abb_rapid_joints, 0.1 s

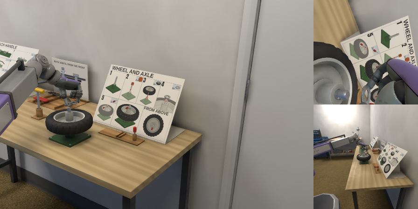R joints 22 101 179 -39 -77 15, 658 -385 960, -38 -34 -86, 68 -73 -2, 10, tips 17 27 104, 18 69 105, 7 33 76, -8 29 69, -17 31 62. Torso joints 514. Base. Camera -730 -297 1473, 89 -29 -34, -29 -95 4
MoveAbsJ [22.4,101.3,179.3,-39.0,-77.0,14.5], vmax, fine, tool0;
g_MoveTo 9.5;
Set_thumb [17.2,26.5,103.9];
Set_index [17.9,68.6,105.1];
Set_middle [6.7,33.4,76.2];
Set_ring [-7.8,29.4,68.7];
Set_little [-17.3,30.8,61.6];
Set_torso [513.6];
Set_base [0.0,0.0,0.0];

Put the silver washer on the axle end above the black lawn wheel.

MoveAbsJ [19.7,101.0,178.5,-42.3,-79.5,15.3], vmax, fine, tool0;
g_MoveTo 0.0;
Set_thumb [17.6,29.4,102.9];
Set_index [18.1,65.5,104.1];
Set_middle [6.6,33.5,76.6];
Set_ring [-8.0,29.4,67.5];
Set_little [-16.3,31.2,62.8];
